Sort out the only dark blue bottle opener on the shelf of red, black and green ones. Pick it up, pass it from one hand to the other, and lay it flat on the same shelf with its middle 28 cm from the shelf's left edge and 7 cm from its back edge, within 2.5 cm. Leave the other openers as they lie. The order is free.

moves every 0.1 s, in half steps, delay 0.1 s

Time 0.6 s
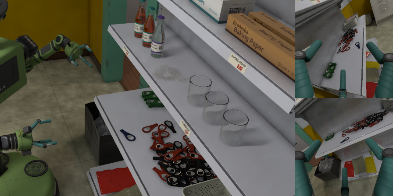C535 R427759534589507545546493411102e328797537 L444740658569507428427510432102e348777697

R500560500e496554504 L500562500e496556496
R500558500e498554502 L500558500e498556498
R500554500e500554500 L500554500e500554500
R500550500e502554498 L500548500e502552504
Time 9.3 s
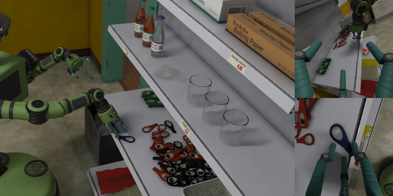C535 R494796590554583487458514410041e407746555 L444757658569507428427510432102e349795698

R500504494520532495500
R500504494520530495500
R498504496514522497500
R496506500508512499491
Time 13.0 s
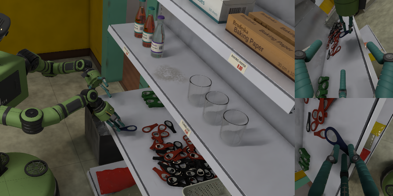C535 R493786589564577508478528406023e406744536 L471772630554526420417535456102e385785709

R498490494497464492500 L565520432541522489500e622444478
R498494494495464492500 L558512442541524491500
R498498494497464490500 L552506445541524491500
R498504494497462490500 L545498451541526491500
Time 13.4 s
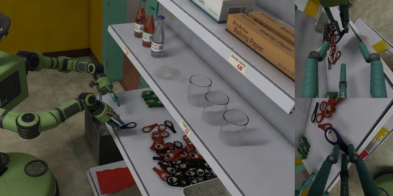C535 R493784589565574520500526403023e404745530 L483776618544541420415548478073e407775706

R499506492497462490500 L541494453541526489500
R499508492495462490500 L535492458541526489500
R498508494495464490500 L531492462539524488500
R496510496495464490500 L528492468539524488500
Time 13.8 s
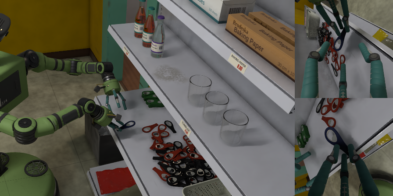C535 R492785587563570532523523405023e403748524 L490776610536557426417555503073e422772695

R496508496497464490500 L526494472539524490500
R496508496497462492500 L524500477539524490500
R498506496497462492500 L519508481535522492500
R498504496495466492500 L515514483524516494500
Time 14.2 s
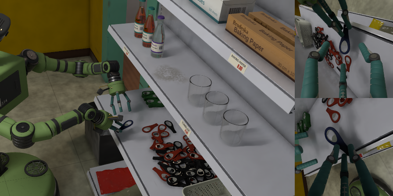C535 R492787587559568543543519412023e401750521 L494775605529571436422557527073e432767684

R498502498497470492500 L511518483514508495500
R498502500496480494500 L507516486506504498500
hold
hold
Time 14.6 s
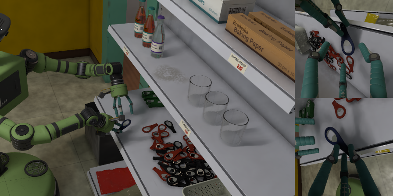C535 R491787586553567552559515421023e401752521 L497777602527577442427555539073e436765678

hold
R500500500
hold
L500502498
L502504496
L503510490
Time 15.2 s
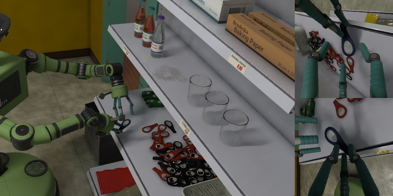C535 R491787586553567553560514422023e401753521 L497778601527577442427555540073e436765677

L505518486
L507522482
L509526481
L507524482502502498500
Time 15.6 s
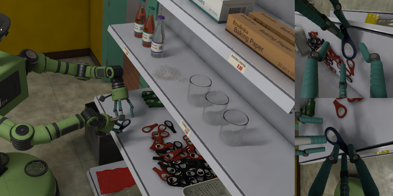C535 R491787586553567552560514422023e401753521 L498781599527577442427555540073e436766676

L507520484
L505512490
hold
hold
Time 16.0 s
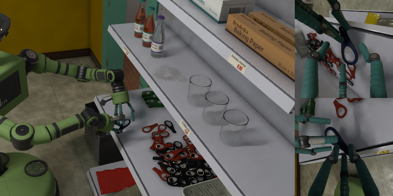C535 R491787586553567552560514422023e401752521 L499784597527578443427555541073e437767674

hold
L500500500500500500489
hold
hold
hold
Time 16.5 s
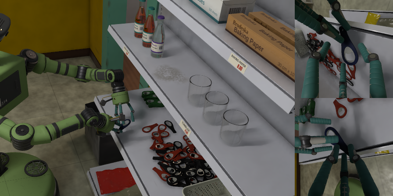C535 R491787586553567552560514422023e401752521 L499784597527578443427555541064e437768673

L500500500500500500489
hold
hold
hold
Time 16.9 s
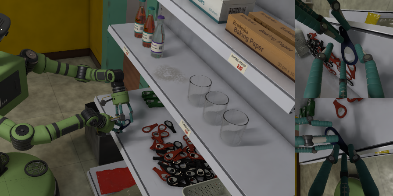C535 R491787586553567552560514421023e401753521 L499784597527578443427555541056e437768673

L500500500500500500493
hold
L500500500500500500504
hold
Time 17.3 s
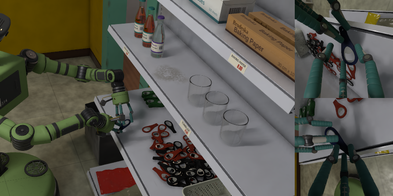C535 R491787586553567552560514421023e401753521 L499784597527578443427555541056e437768673

hold
hold
hold
R500500500500498500511
hold
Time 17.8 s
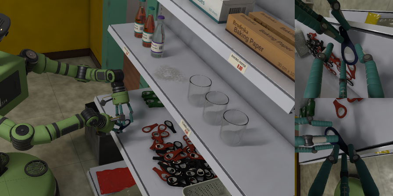C535 R491787586553567552560514421023e401752521 L499784597527578443427555541056e437768673

hold
hold
R496496496
R489488489
R479478477 L502498502498494500500
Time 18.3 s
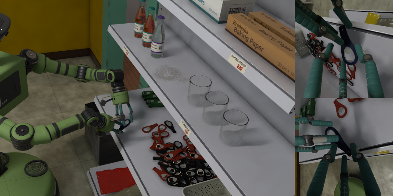C535 R491787586553567553561514422034e401753521 L499784597527578443427555541056e437768673

R466466464 L505492508496484502500
R455460451 L513486519494472504500
R448460442 L522478529494464504500
R444466438 L530474536492458503500
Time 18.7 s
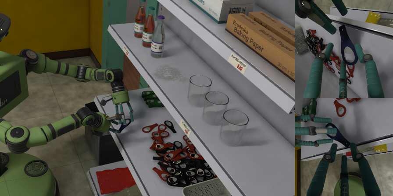C535 R487782581553566553561513422034e397751514 L500783598531577444424555534056e436768674

R444472434 L535474542492456503500
R448478437 L537476544492454503500
R454484443 L537478544492454503500
R463490456 L539482545492454503500
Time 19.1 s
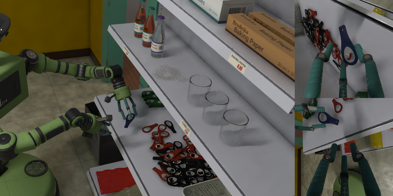C535 R477777570553566553561513422034e389749502 L505779604542575449417554511056e436767677

R472494468 L541484545492454505500
R481498479 L541488545492454505500
L541490545492454503500
L541494545492454503500
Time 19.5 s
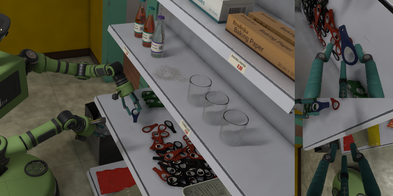C535 R472776564553566553561514422034e383749495 L513776613554574460416551483056e436766677

R500500500 L543496545492454503500e504492496
L543500543492454503500e507490492
L543504541492454503500
L543506541492456503500
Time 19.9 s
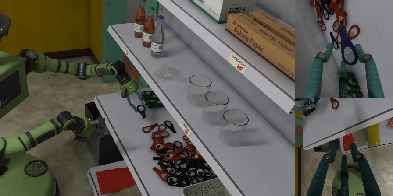C535 R471776563553567553561514422034e383749495 L519775620560574470422548461056e437765676

L543512541492456505500
L543516541492454503500
L544520539492454503500e510506463
L542522535492454503500e509512452
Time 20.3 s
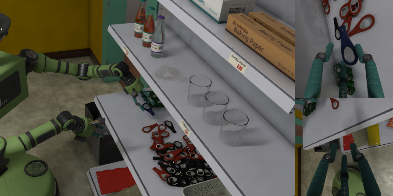C535 R471776563553567553561514422034e383749495 L527777626565574483433544440056e438764673

L540528533492454503500e509514446
L538532531492454503500e510514439
L538536529492454503500e509516424
L536538526492454503500e506518408
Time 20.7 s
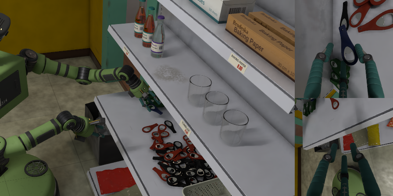C535 R471776563553567553561514422034e383749495 L534781632566575497451539422056e440766664

L533544522492454503500e505514394
L527548518494456504500e501504390
L521546513494460504500e501490396
L514540507496470504500e501482416
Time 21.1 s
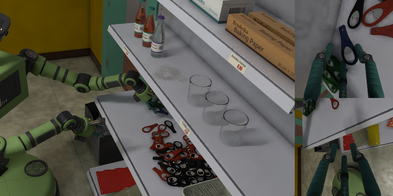C535 R471776563553567553561514422034e383749495 L540787637563577509473533409056e441768648

L508530501498482502500e501486448
L504520498e502492474
L502510500502498500500
hold
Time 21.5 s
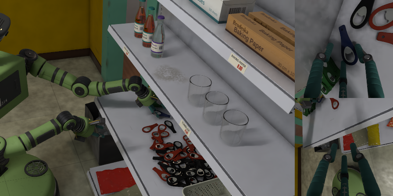C535 R471776563553567553561514422034e383749495 L542793637560578516485530406056e441766638

hold
hold
L500506500
L498512500
L496516500
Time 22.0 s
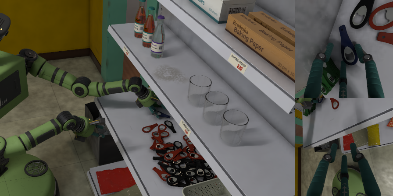C535 R471776563553567553561514422034e383749495 L542794637560579517485531406056e440766637

L498516500
hold
L500506500
hold
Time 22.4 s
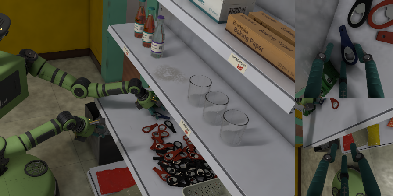C535 R471776563553567553561514422034e383749495 L542796637560578516485531406056e440767637

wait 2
L500502500500500500510
L502502500500500500511
L504500500
L504496500
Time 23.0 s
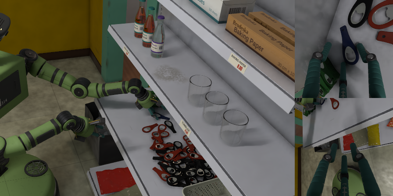C535 R471776563553567553561514422034e383749495 L542796637560578516485531406067e440767637

L498482500
L490462497
L467436488e486518469
L441422482500500498500e475532446
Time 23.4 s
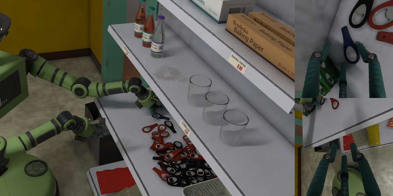C535 R472776563553567553561514422034e383749495 L542794637560578516485531406067e440767637

L419422477500500496500e464546436
L409428478502498496500e458542431
L411444478502498496500e460534435
L423456481e462522435
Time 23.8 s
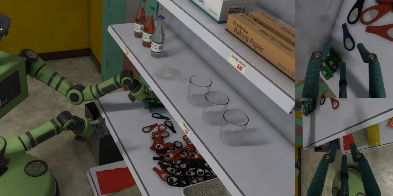C535 R471776563553567553561514422034e383749495 L530781634562577516486531406067e435773628

L441470486502498498500e469516450
L459480489502498498500
L476490494
L488496497
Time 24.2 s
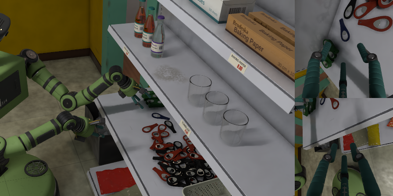C535 R471776563553567553561514422034e383749495 L519774631563575517487532406067e429777619

hold
hold
hold
hold
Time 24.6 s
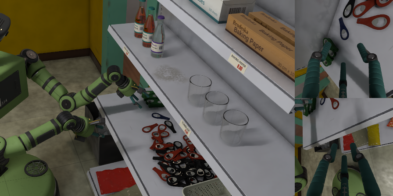C535 R471776563553567553561514422034e383749495 L518774631563575518487533406067e429777618

hold
hold
hold
hold
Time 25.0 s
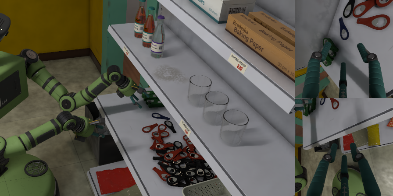C535 R471776563553567553561514422034e383749495 L518774631563575518487533406067e429777618

hold
hold
hold
hold
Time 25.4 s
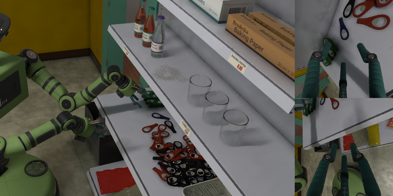C535 R471776563553567553561514422034e383749495 L518774631563575518487533406067e429777618

done
